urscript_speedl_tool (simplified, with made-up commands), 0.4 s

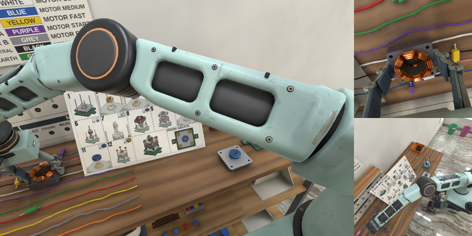R -450 457 366, -9 97 25, -94 0 -34, 79. Base. Camera 489, -3 59 81, 100 6 0

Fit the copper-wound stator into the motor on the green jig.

speedl(in_tool([-0.009, -0.001, -0.047, 0.00, 0.00, 0.00]), a=5)
rq_move(129)
set_base([0.000, 0.000, 0.000])
